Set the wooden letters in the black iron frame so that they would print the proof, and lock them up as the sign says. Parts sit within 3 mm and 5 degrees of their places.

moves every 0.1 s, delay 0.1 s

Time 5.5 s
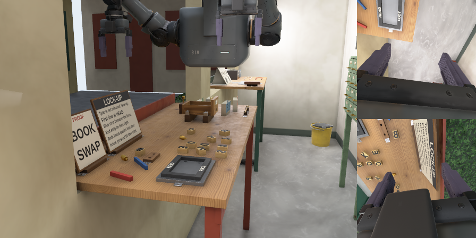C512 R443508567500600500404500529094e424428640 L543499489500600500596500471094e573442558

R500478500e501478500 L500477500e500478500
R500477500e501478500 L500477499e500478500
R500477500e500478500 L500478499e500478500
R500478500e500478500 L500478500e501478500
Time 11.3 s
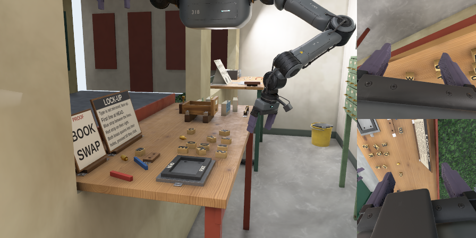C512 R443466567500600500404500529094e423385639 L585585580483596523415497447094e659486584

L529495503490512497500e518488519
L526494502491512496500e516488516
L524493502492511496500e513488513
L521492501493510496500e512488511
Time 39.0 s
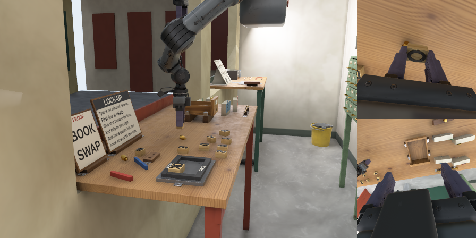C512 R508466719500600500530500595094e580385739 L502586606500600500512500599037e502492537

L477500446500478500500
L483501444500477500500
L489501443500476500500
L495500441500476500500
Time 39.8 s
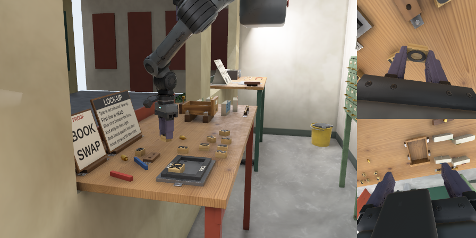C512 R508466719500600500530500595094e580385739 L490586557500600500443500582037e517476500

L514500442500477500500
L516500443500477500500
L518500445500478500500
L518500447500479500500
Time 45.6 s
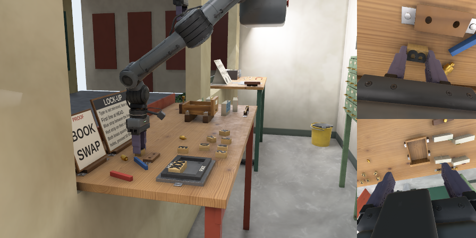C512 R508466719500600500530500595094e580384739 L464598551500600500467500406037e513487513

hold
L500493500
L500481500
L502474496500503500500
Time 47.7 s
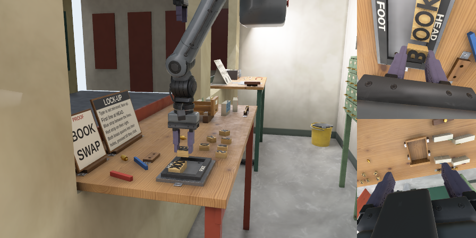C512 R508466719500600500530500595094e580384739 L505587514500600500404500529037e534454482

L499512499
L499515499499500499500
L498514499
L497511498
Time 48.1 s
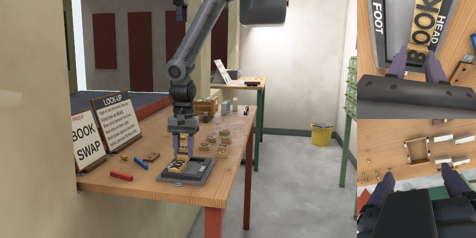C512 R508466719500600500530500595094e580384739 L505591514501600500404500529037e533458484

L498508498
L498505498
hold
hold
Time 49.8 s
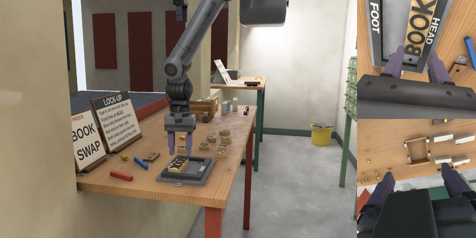C512 R508466719500600500530500595094e580384739 L501588513501600500403501523047e533457483

L450502504500466501479e483521513
L447504505500463500500e479524517
L452504504500467500500
L464503503500474500500
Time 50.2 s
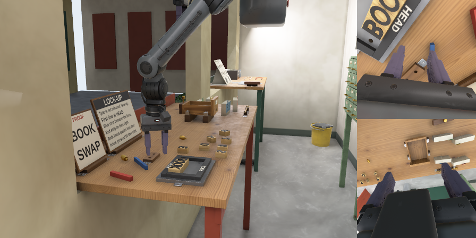C512 R508466719500600500530500595094e580384738 L480588516500600500404500472037e527465489

L478502501500484500500
L490501500500494500500
L498500500
hold
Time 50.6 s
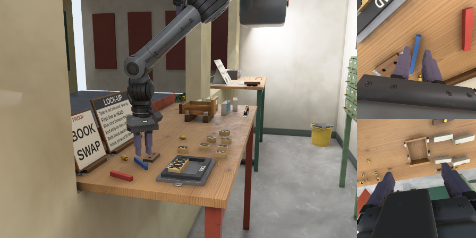C512 R508466719500600500530500595094e580384738 L471589516500600501411501453026e522470493

hold
L501511499
L501522500
L501525501
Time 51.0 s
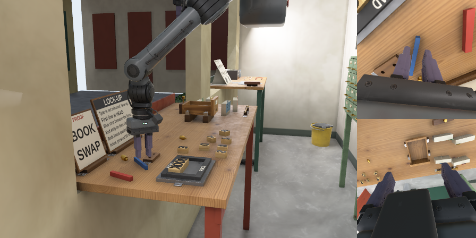C512 R508466719500600500530500595094e580384738 L472592516500600500411500454026e522471494

L499521500500499501474
L500512499
L501504500
hold
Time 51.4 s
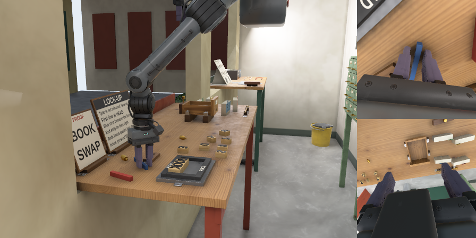C512 R508466719500600500530500595094e580384738 L472600516500600501412500453026e521477498

hold
L500500500
hold
hold
L500497500
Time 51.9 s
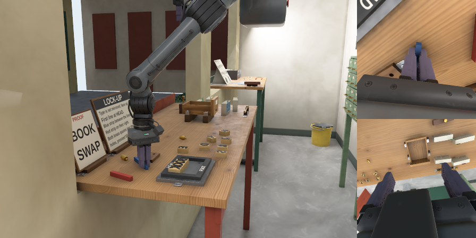C512 R508466719500600500530500595094e580384738 L472600516500600500412500453009e521477498

L500485500
L502473498500502500500
L512473493500508500500
L525481486500515499500
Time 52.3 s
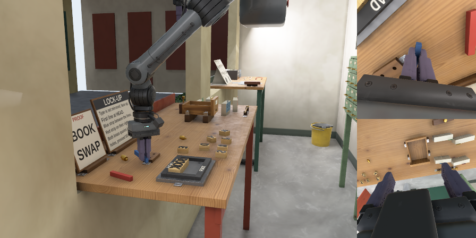C512 R508466719500600500530500595094e580384738 L472592516499600500410499456009e522473494

L540491477500523499500
L549498471500530500500
L554501468500533500500
L552501470501532500500
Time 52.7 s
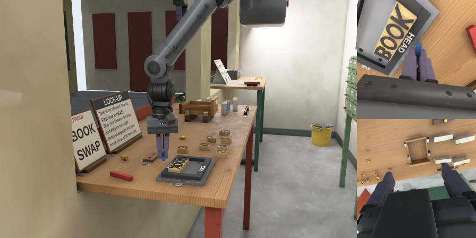C512 R508466719500600500530500595094e580385739 L491588504500600500400500493009e530460485

L543501475501526500500
L531501482500519500500
L516500491500510500500
L505500497500503500500
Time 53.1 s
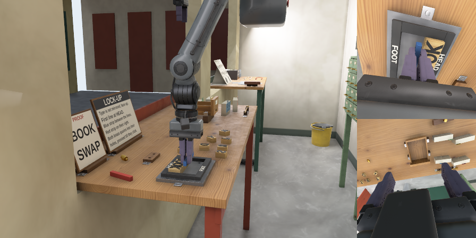C512 R508466719500600500530500595094e580385739 L508589494500600500404500528009e536451481

hold
hold
L499508499500500500500
L499514499
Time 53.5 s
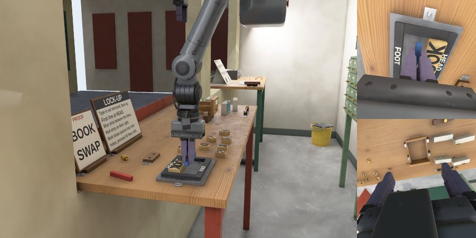C512 R508466719500600500530500595094e580384738 L508589494500600500404500529009e536450481

L500515499
L500513498499501500500
L499510498
L499507499
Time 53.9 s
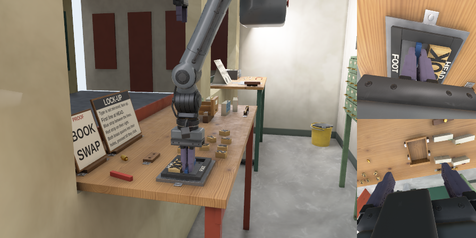C512 R508466719500600500530500595094e580384738 L508596493500600500405500530009e535456482

L500503499
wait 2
L500500499500500500510
L500500499500500500504
hold
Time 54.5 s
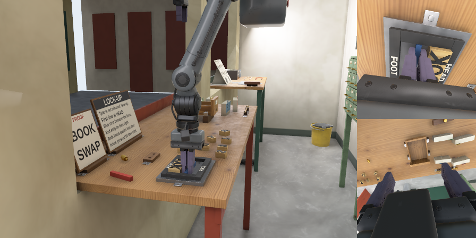C512 R508466719500600500530500595094e580384738 L508597493500600500405500530009e535457483

hold
hold
hold
L500496501
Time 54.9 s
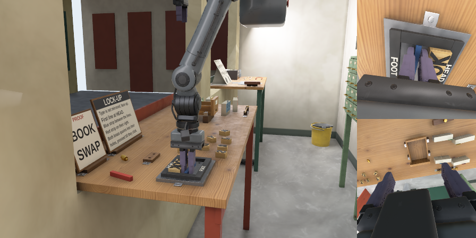C512 R508466719500600500530500595094e580384738 L508597493500600500405500530013e535457483

L500489500
L502487502
L506492506
L512499512
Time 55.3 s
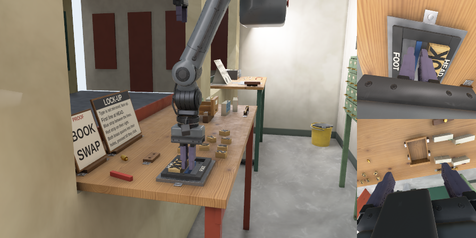C512 R508466719500600500530500595094e580384738 L508593494500600500405500530013e536454482

L516502516
L514502513
L507501507
hold
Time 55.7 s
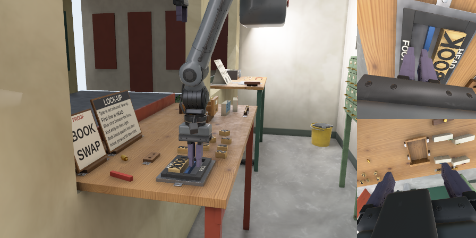C512 R508466719500600500530500595094e580384738 L514593499500600500405500530013e536453481

L500500500
L500500500500500500487
hold
hold
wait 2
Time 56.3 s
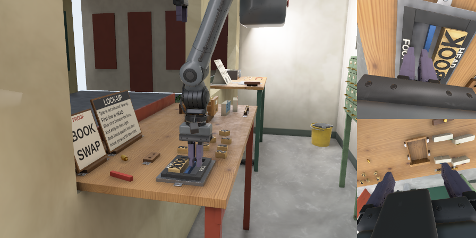C512 R508466719500600500530500595094e580384738 L514593499500600500405500530010e536453481

hold
L500504500
L500511500
L499512500
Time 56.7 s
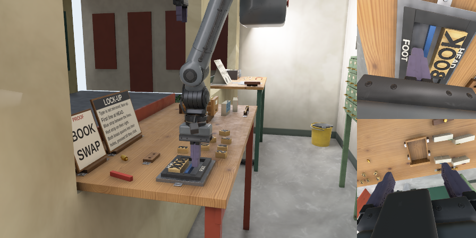C512 R508466719500600500530500595094e580384738 L514594499500600500405500530000e536454481

L496507501
L494502501
L493500502
L493500502
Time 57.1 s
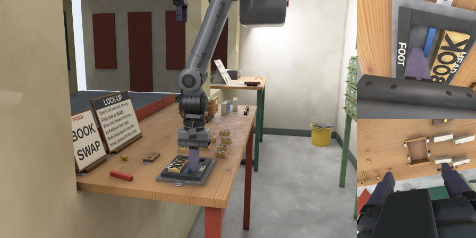C512 R508466719500600500530500595094e580384738 L513597500500600500405500530000e536457482

L493500502
L496500501
hold
L500500500
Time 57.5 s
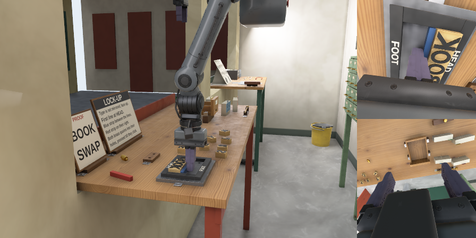C512 R508466719500600500530500595094e580384738 L510597500500600500405500530000e535458483

hold
hold
L503500499
L505497498
L504488499
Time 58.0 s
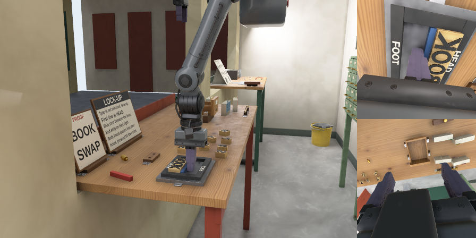C512 R508466719500600500530500595094e580384738 L511597500500600500405500530000e535458483

L501479501
L499477507500503500500
L498480516500508500536
L497490535500516500500
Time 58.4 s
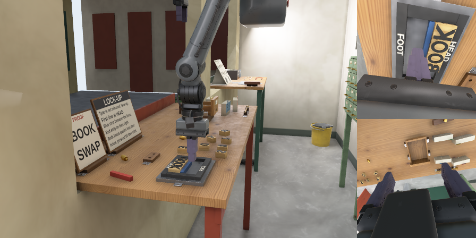C512 R508466719500600500530500595094e580384738 L512588502500600500406500533000e536451481

L497498550500524500500
L496502560500528500500
L496502560500529500500e486527511
L501501560500530499500
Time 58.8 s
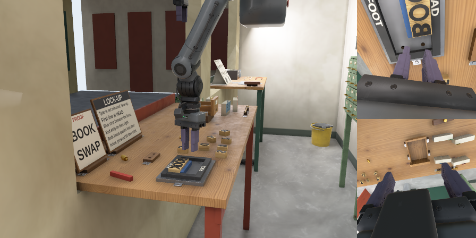C512 R508466719500600500530500595094e580384738 L511587525500600500424500565033e534456483

L508501558500530500500
L518502556500531500500
L525502554500532500500
L530502552500532500500
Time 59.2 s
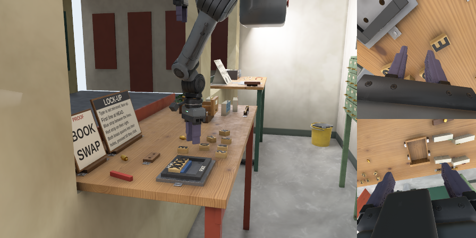C512 R508466719500600500530500595094e580384738 L516588550500600500463500593036e528469490

L535502549500531499500
L539502546500530499500
L540501544500530500500
L542502541500529500500
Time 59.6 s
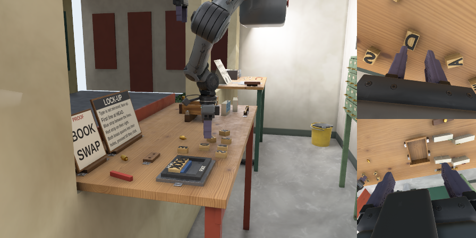C512 R508466719500600500530500595094e580384738 L532588571500600500510500599036e525484500

L542502539500527500500e495531533
L535501531500522500500
L525500522500516500500
L514500510500509499500
